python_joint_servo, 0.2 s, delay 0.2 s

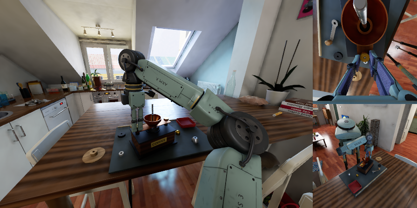R joints 28 120 -59 90 -56 115 126, 600 190 129, 1 3 -100, -74 -68 -2, 24. Torso joints 599. Base. Head 13 19. Camera 247 21 352, 92 21 -32, 22 -97 0
arm.servo_j([0.494, 2.098, -1.026, 1.565, -0.979, 2.011, 2.193])
arm.gripper.move(0.024)
torso.move(0.599)
base.move(0.000, 0.000, 0.000)
head.move(0.226, 0.331)

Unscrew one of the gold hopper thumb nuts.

arm.servo_j([0.502, 2.089, -1.012, 1.576, -0.981, 2.019, 1.267])
arm.gripper.move(0.019)
